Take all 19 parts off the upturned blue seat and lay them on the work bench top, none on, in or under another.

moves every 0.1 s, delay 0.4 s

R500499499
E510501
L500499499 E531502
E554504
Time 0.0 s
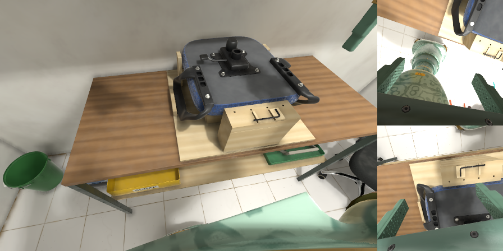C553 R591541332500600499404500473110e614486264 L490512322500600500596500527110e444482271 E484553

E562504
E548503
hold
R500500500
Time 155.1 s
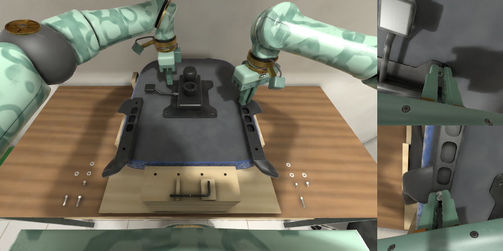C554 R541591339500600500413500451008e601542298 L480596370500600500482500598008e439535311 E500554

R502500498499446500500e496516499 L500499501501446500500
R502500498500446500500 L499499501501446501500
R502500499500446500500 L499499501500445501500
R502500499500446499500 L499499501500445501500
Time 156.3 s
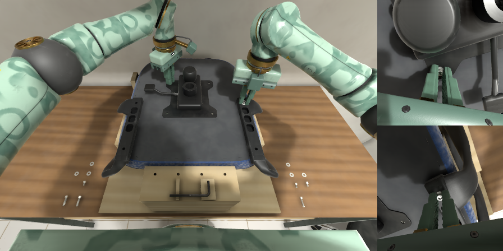C554 R541591339499600500599501488008e597558297 L481596370501600499456500410008e438541311 E500554

R501500499500446500500e501500500 L498499500499445501500
R501500499500445500500e500501500 L498499500500445501500
R500500499500449500500 L498499499500449501500
R500500499500469500500 L498499499500469500500
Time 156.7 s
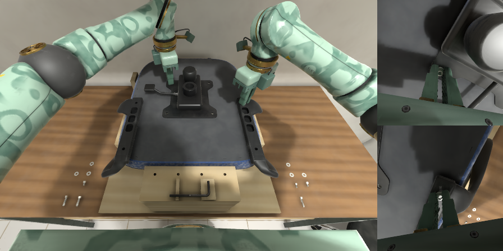C554 R541591339500600500576500565008e597558297 L481596370501600500537500407008e438543310 E500554

R500500498500489500500 L498499499500489500500
hold
hold
R500499499500500500500 L500499499500500500500
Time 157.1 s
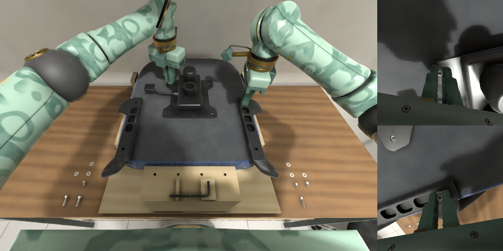C554 R541591339500600500510500600008e596559297 L480596370501600500591500459008e439545310 E500554

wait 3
R500500499500501500510 L499500499500500500510
R500501498500504500508 L498500499500504501508
R500501498500523500500 L499500499500524500500
R500500499500544500500 L500499499500544500500
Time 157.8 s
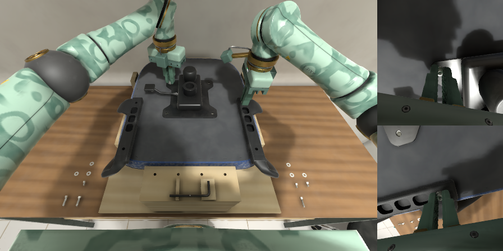C554 R541591339500600500505500600008e596560297 L481596370501600500593499463008e439545310 E500554

R500500500500553500500 L500499500500552500500
R500500500500554499500 L500499500500554500500
R501500500500555500500 L500499499500555500500
R500500500500554500500e504488500 L500500499501555499500
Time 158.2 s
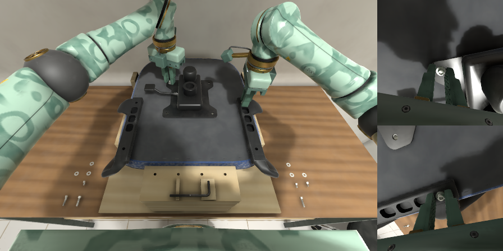C554 R542591339500600500520500598016e597559297 L480596370500600500586500449016e439545310 E500554

R500500499500554500500 L500499500501555499500
R500499500500555500500 L500499500500554500500
R500498500500554500500 L500499499500554500500
R500498499500554500500 L500499499501554499500
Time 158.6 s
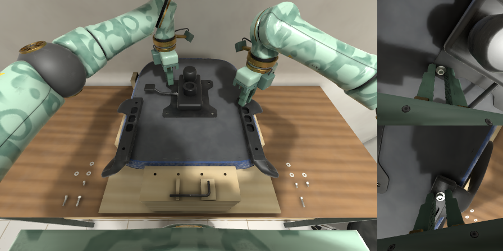C554 R542591339500600500586500552016e600551298 L480596370500600500522500402016e439542311 E500554

R499499499500554500500 L500499500501554499500
R499499500500555500500 L500500500501555500500
R501499500500555500500 L500500499500555500500
R501499499500554499500 L500499500500554500500
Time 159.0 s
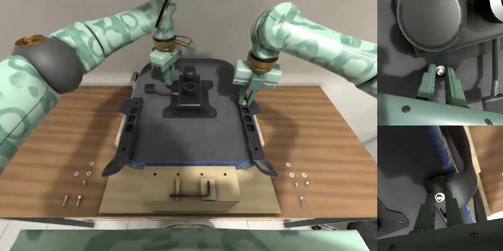C554 R542591339500600500596500471016e601545298 L480596370500600499442500419016e438540311 E500554

R500499499500554499500 L500499500501554499500
R499499500500554500500 L500499499501554499500e498500501
R499499500500554500500 L499499499500554500500
R500499500500555500500 L500500499500555500500
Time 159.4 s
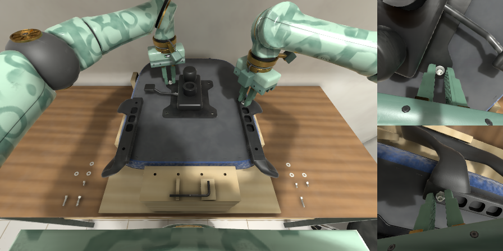C554 R542591339500600500543500410016e602538298 L480596370500600500401500489016e438538311 E500554

R500499499500555500500 L500499500501555499500
R500499499500554500500 L500499500501555499500
R499499499500554500500 L499499500500554500500
R499499500500554500500 L500500499500554500500
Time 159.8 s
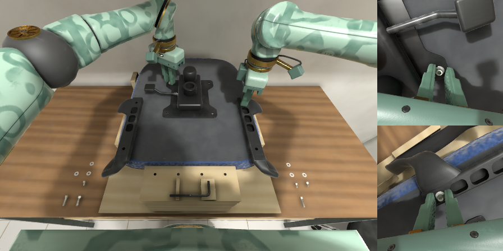C554 R542591339500600500462500407016e601532298 L480596370500600500424500565016e438536311 E500554

R500499500500554500500 L501500499500555500500
R500499500500554500500 L500499499500555500500
R500499499501554500500 L500499499500554499500
R500499499501554500500 L500499499500554499500
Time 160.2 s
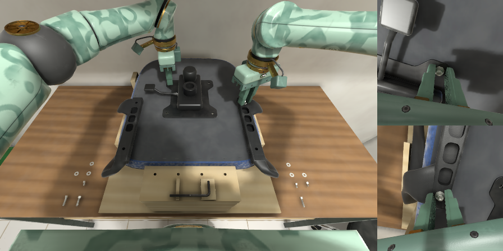C554 R542591339500600500406500466016e601526298 L480596370500600500498500600016e439535311 E500554

R499499500500554501500 L500499500501554500500
R499499500500551501484 L500500500501550500484
R500499499500532500500 L500500499500532500500
R499499500500507500500 L500499499500507500500
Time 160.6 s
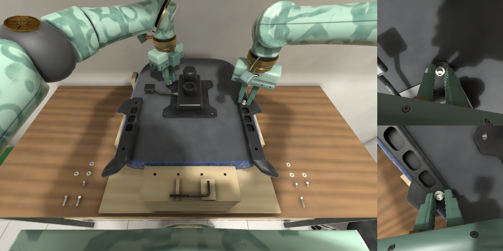C554 R542591339500600500412500547016e599519297 L480596370500600500573500568016e439533311 E500554

R499499500500478500500 L499499499500478500500
R500499500500456500500 L499499499499456500500
R500499500500446500500 L500499499499447500500
R500499500500444500500 L500499499500446500500e499505501
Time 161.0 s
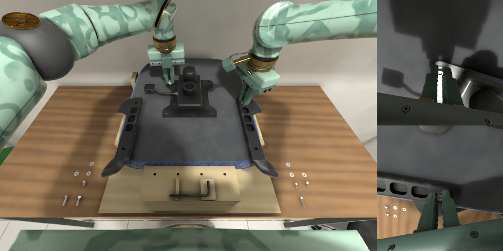C554 R541591339500600500462500593009e597514297 L480596370500600500600500506009e439532311 E500554

R500499499500445500500 L500499499500446500500
R500499499500445500500 L500499499500445500500
R500499499500446500500 L500499500500446500500
R500499499500446500500 L500499500499446500500
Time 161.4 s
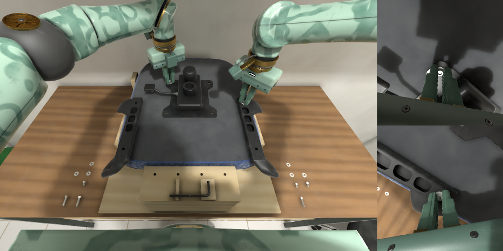C554 R542591339500600500420500560008e599519297 L480596370500600500582500557009e439533311 E500554

R500500499500445500500 L500499500499445501500
R501500499500446500500 L500499500500446501500
R501500499500446500500 L500499500501446501500
R501500499500445500500 L500499501500445500500
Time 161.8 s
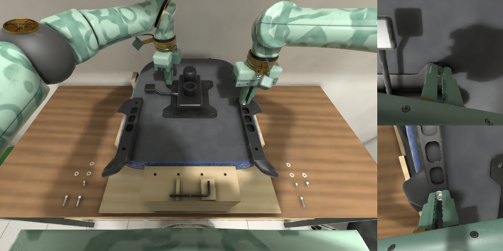C554 R541591339500600500402500480008e600525298 L480596370500600500513500599009e438534311 E500554

R501500499500445500500 L500499501500445500500e499507500
R501500499500446500500 L500499501500445501500
R501500499500446500500 L499499501500446501500
R502500499500446500500 L499499501501446501500
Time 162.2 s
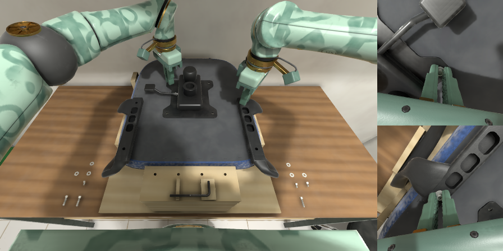C554 R541591339500600500449500414008e601532298 L480596370500600499436501577009e439535311 E500554

R502500499500446500500 L499499501501445501500
R502500499500446500500 L499499501500445501500
R502500499500445500500 L499499501500445501500
R501500499500445500500 L498499501500445501500
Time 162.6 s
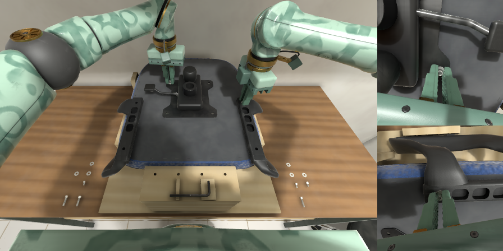C554 R541591339500600500529500404008e602538298 L480596369501600499400501503009e438538311 E500554

R501500499500446500500e497517500 L498499501500446501500
R501500499500445500500 L498499501499445501500
R501501499500445500500 L498499500499445501500
R501501499500446500500 L498499500500446501500
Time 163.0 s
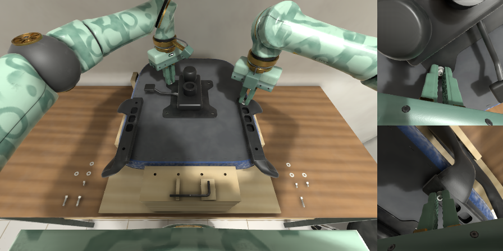C554 R541591339499600500591500458009e601544298 L481596369501600500431500428009e438539311 E500554

R501501499500446500500 L498499500500446501500
R501501499500445500500 L498499500500445501500e502508500
R501501499500445500500 L498499500499445501500
R500501498500450500500e492518499 L498499500499449501500
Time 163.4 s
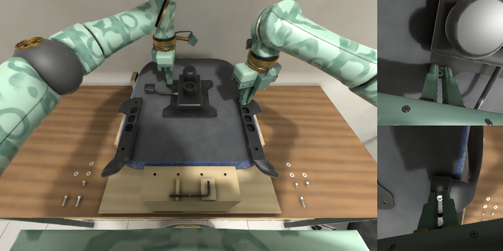C554 R541590339500600500592500539008e600550298 L481596370501600499507499400009e438541311 E500554

R500501498500469500500 L499499499500468501500
R500501498500489500500 L499499499500489500500
hold
hold
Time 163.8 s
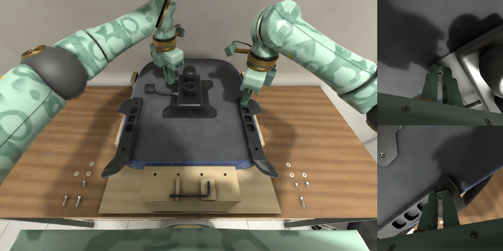C554 R541591339500600500533500594008e598556297 L481596370501600500578499438009e439544310 E500554

R500499499500500500500
hold
hold
hold
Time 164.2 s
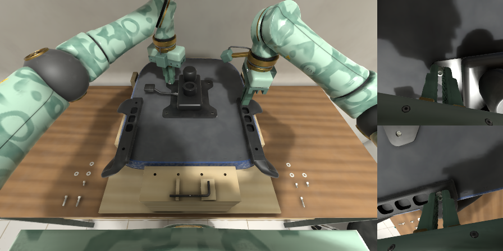C554 R541590339500600500505500600008e596560297 L480596370501600500593499463009e439545310 E500554

R500499499500500500500 L499499499
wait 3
R500499499500500500510 L499499499500500501510
R500501499500501500508 L499499499500500501508
R500502498500505500500 L499500499500504500500
R500501498500524500500 L500500500500523500500
R500499499500544500500 L500500500500544500500
R500499500500552500500 L500499499501553499500
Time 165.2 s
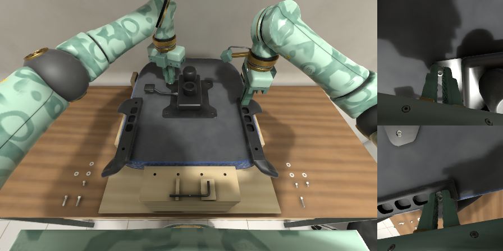C554 R541590339500600500504500600018e596560297 L480596370500600500593500463011e439545310 E500554

R500499500500554500500 L500499499501555499500
R499499500500554500500 L499500499500554500500
R500499500500554500500e503487501 L500499499500554500500
R501499500500554500500 L501499500501554500500
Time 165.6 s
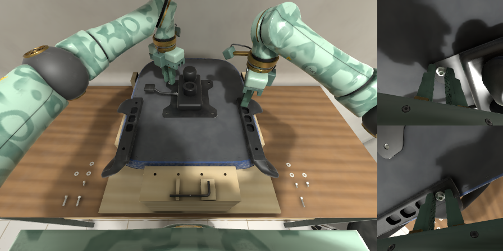C554 R541591339500600500539500592017e598557297 L480596370500600499575500434017e439543310 E500554

R500499499500555500500 L500499500501555500500
R499499499500555500500 L500499499500555499500
R499499499500554499500 L500499499500554499500
R500499500500554499500 L499500500501554500500
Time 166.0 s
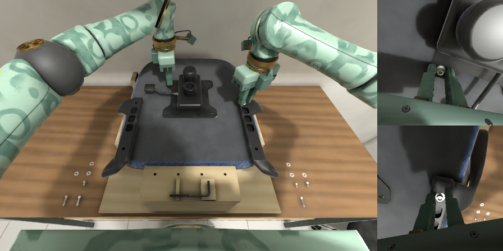C554 R541591339500600500594500533017e600550298 L480596370500600500501500400017e438541311 E500554

R500499500500554500500 L500499500501554500500
R500499499500555500500 L500499499500555500500
R500499499500554500500 L500499499500555500500
R500499500500554500500 L500499500500554499500
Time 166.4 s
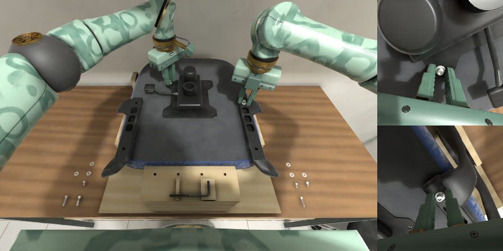C554 R541591339500600500588500452016e601543298 L480596370500600500426500432017e438539311 E500554

R500499500500554500500 L500499500500554499500
R500499499500554500500 L500500499501554500500e498500500
R500499499500554500500 L500499499501554500500
R499499500500554500500 L500499499500555499500
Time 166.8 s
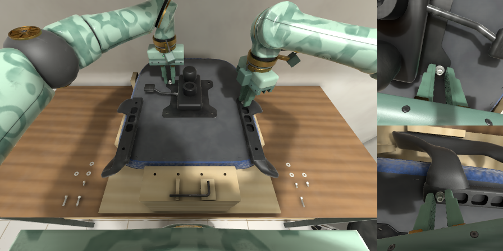C554 R541591339500600500523500403016e601537298 L480596370500600500400500510017e438537311 E500554

R499499500500555500500 L500499500500555499500
R500499499500555500500 L500500500500554500500
R500499499500554500500 L500499499500554500500
R500499500500554500500 L500499499500555499500
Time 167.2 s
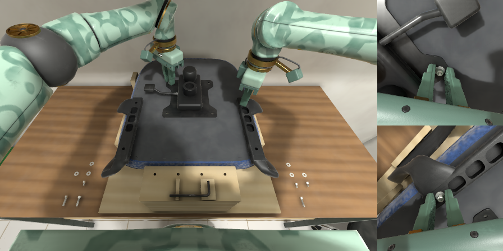C554 R542591339500600500444500417016e601531298 L480596370500600500440500580017e438536311 E500554

R499499500500554500500 L499500500501555499500
R499499499500554500500 L499500500501554500500
R500499499500555500500 L500499499500554500500
R500499500500554500500 L501499499500554500500
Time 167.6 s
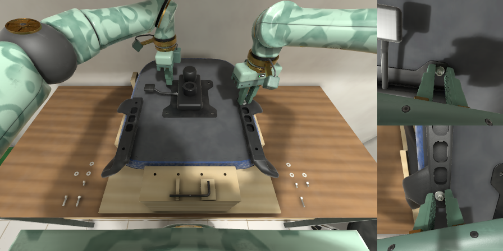C554 R542591339500600500401500487016e600524298 L480596370500600500519500598017e439534311 E500554

R500499500501551500483 L500499499500551500483
R500499499501531500500 L500499500500532500500
R500499499500507501500 L500499500500507499500
R499499500500479501500 L500499500500479500500
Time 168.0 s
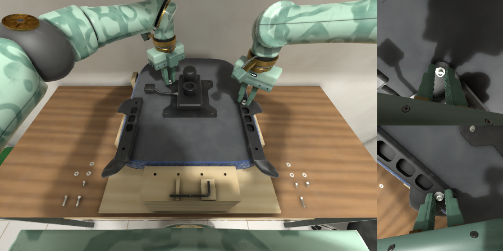C554 R542591339500600500423501564016e598518297 L480596370500600500585500552017e439533311 E500554

R499499500500456500500 L500499500500456501500
R499499500500446500500 L500499500500447500500
R500499499500444500500 L500499500500444500500e498506500
R500499499500445500500 L500499500500445500500
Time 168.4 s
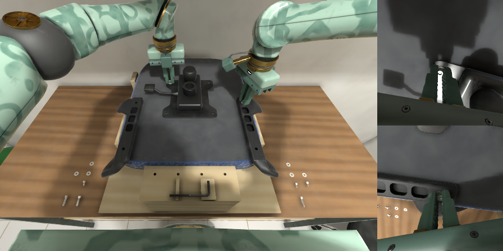C554 R542591339500600500461500592008e597514297 L480596370500600500600500507009e439532311 E500554

R500499499500445500500 L500499500500445500500
R500499499500446500500 L500499500500445500500
R500499499500446500500 L500499500500445501500
R501499499500445500500 L500499500500445501500
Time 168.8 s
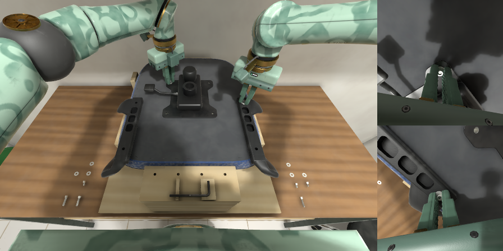C554 R542591339500600500409500542008e599520297 L480596370500600500569500572009e439533311 E500554

R501499499500445500500 L500499500500445500500
R501500499500446500500 L500499500500445500500
R501500499500446500500 L500499501500445501500
R502500499500446500500 L500499501500445501500
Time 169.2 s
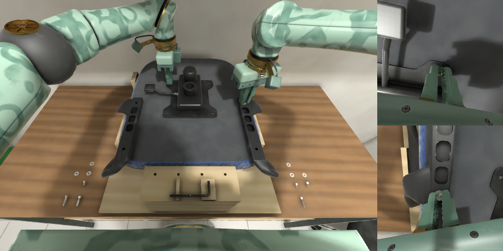C554 R541591339500600500408500461008e601527298 L480596370500600499493501600009e439535311 E500554

R502500499500445500500 L500499501500445501500
R502500499500445500500 L499499501501445501500
R502500499500446499500 L499499501501445501500
R502500499500446499500 L499499501500445501500e499507499
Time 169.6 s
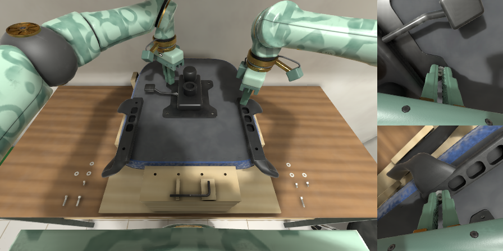C554 R541591339500600500467500405008e602533298 L480596370500600499421501562009e439536311 E500554

R502500499500446500500 L499499501500445501500
R502500499500446500500 L499499501500445501500
R502500500500446500500 L499499501500445501500
R502500500500445500500 L499499501500445501500
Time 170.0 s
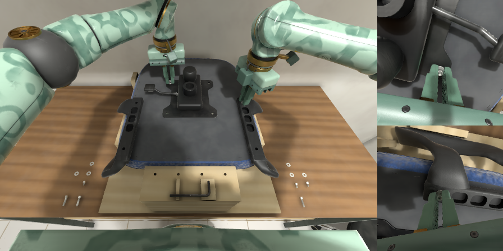C554 R541591339500600500549500413008e602539298 L480596369500600499401500483009e438537311 E500554

R501500500500446500500e497518499 L499499501500445501500
R501500499500446500500 L499499501500445501500
R501500499500445500500 L499499500500445501500
R501501499500445500500 L498499500500445501500
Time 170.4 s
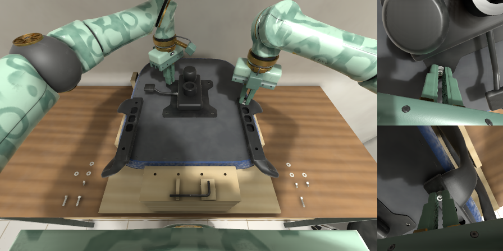C554 R541591339500600500597500477008e601545298 L481596370500600499447500415009e439539311 E500554

R501501499500445501500 L499499500500445500500
R500501499500445501500 L499499500500445501500
R500501499500450500500e493517499 L499499500499449501500
R500501498500469500500 L499499500500469500500
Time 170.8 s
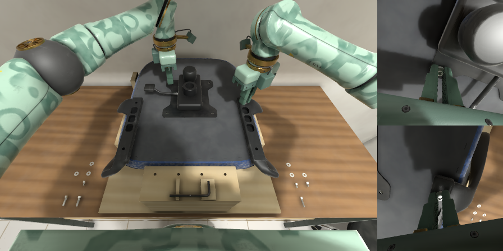C554 R541590339500600500582500557008e599552298 L481595370500600500527500404009e439541311 E500554

R500501498500489500500 L499499500500489500500
hold
hold
R500499499500500500500
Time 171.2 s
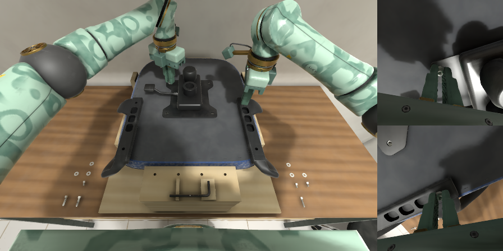C554 R541590339500600500515500599008e597558297 L480595370500600499589500454009e439543310 E500554

hold
hold
hold
R500499499500500500500
hold
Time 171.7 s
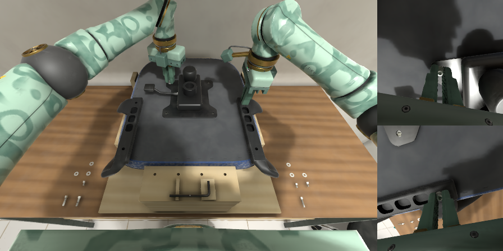C554 R541590339499600501504499600008e596560297 L480595370500600499593499463009e439543310 E500554

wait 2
R500500499500501500510 L499499500501501500510
R500501499500501500508 L499499500501501500508
R500501498499505499500 L499500499500504500500
R500500498499524499500 L500500499500523500500
R500500499500544500500 L500500499500544500500
R500500500501553500500 L500499499500553500500
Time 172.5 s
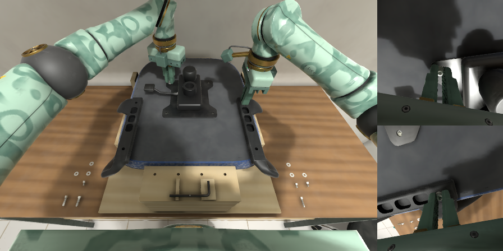C554 R541590339499600501504500600016e596560297 L480595370500600500593500463014e439543310 E500554

R500499500500554500500 L500499500501554499500
R500499500500555500500e504486501 L500499500501555499500
R499499499500555499500 L500500499500555500500
R500499499500554499500 L500500499500554500500
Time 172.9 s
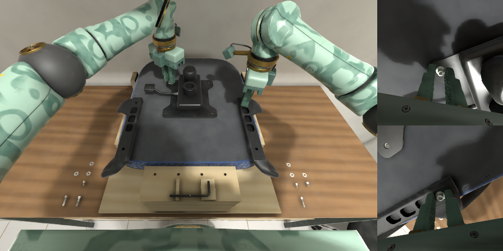C554 R542591339500600500539500592016e598556297 L480595370500600500575500433017e439542311 E500554

R500499500501554500500 L500499500501554499500
R500499500501554500500 L500499500501555499500
R500499499500554500500 L500499499501555500500
R500499499500555500500 L500499499500554500500
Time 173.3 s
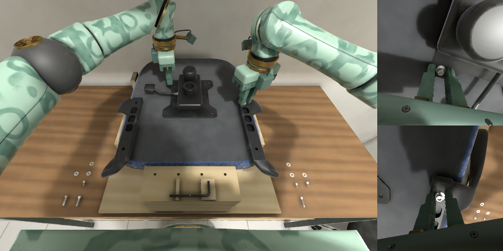C554 R541591339500600500594500533016e600550298 L480596370500600500501500400017e438540311 E500554

R500499500500554500500 L500499500500554500500
R500499500500554500500 L500499500501554500500
R500499500500555500500 L500499499501555499500
R499499499500555500500 L499499499500555499500
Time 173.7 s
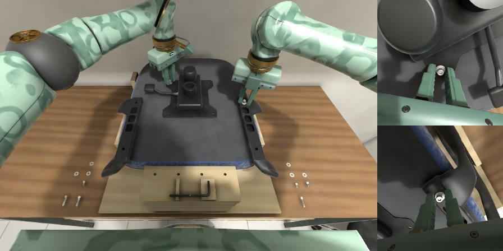C554 R542591339500600500588500452016e601543298 L480596370500600500426500433017e438538311 E500554

R499499499500554500500 L499500500500554500500
R500499499500554500500 L500500500501555500500
R500499500500554500500 L501499499501554499500
R500499500500555500500 L500499499500554500500
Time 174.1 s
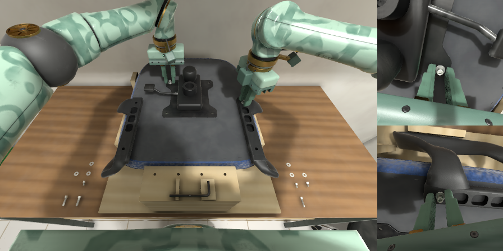C554 R542591339500600500523500403016e602536298 L480595370500600500400500509017e438536311 E500554

R499499499500554500500 L499499500500554500500
R500499499500554500500 L500499500500555499500e500501500
R500499500500554500500 L500499499500555499500
R499499500500555501500 L500500499501555500500
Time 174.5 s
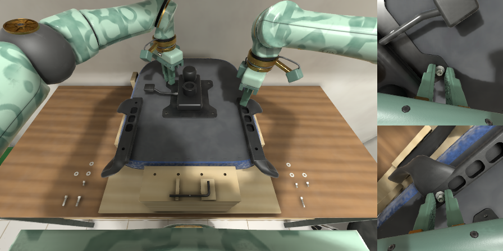C554 R541591339500600500443500418016e601530298 L480596370500600500440500580017e438534311 E500554

R499499499500555501500 L500500500501555500500
R500499499500554500500 L500499499500554500500
R500499500500554500500 L500499499500554500500
R499499500500554500500 L500499500500555499500
